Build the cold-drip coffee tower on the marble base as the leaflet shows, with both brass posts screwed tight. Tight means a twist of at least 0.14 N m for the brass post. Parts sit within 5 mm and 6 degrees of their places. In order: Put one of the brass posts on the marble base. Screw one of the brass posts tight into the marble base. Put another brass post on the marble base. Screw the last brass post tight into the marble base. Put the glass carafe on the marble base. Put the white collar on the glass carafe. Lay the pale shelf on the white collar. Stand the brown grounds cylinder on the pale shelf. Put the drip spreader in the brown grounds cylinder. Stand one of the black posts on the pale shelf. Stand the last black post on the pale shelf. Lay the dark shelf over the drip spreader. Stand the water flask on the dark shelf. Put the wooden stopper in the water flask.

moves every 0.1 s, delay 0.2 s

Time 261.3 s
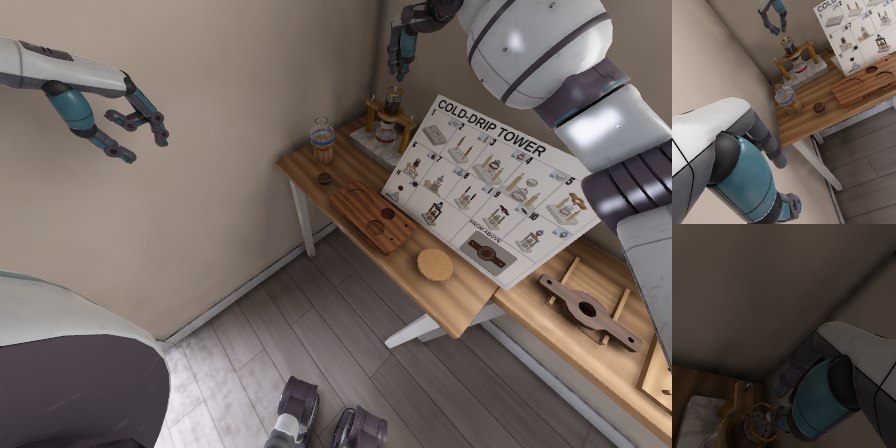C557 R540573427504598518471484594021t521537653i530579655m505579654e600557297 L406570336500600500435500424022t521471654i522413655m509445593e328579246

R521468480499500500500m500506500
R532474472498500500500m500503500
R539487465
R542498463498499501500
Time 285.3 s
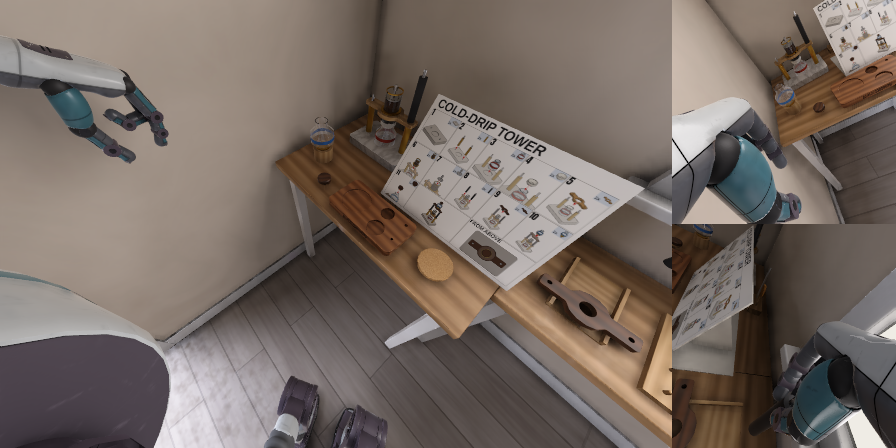C557 R660580299500600499473501596012t521541653i530569654m505575654e655541167 L406570336500600500435500424022t521471654i522413655m509445593e327579247

R465492545
R465493545500501500500
R465493546500502500500
R465492546
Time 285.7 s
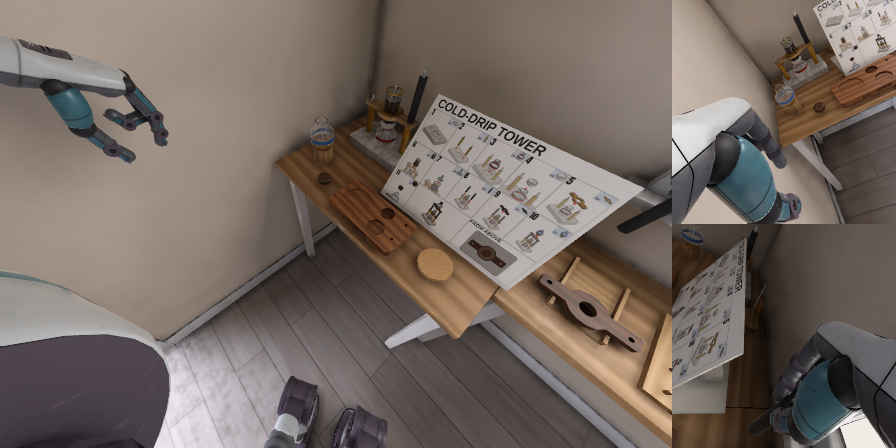C557 R646577318500600500475500597012t521541653i530569654m505575654e658551187 L406570336500600500435500424022t521471654i522413655m509445593e327578247

R465492546
R464492546501501499500
R464492546501502500500e492507554
R465493545500502500500
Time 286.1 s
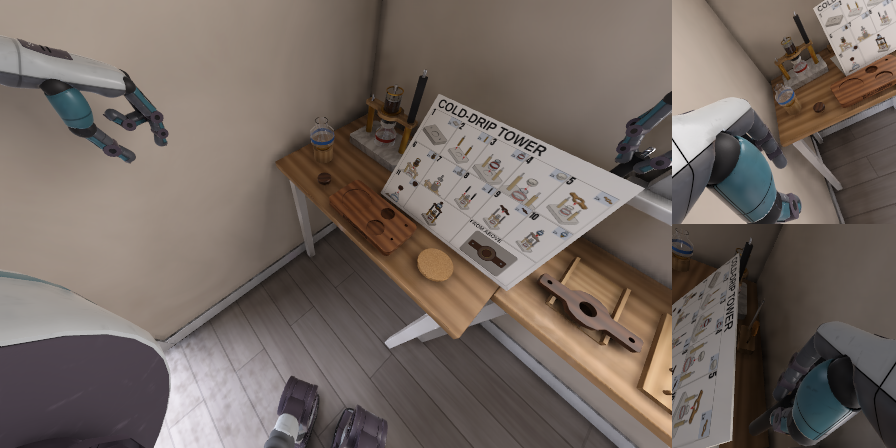C557 R632573337500600500477500597012t521541653i530569654m505575654e656558210 L406570336500600500435500424022t521471654i522413655m509445593e327578247

R465492545
R465493545500501499500
R465492546
R465492546501502500500
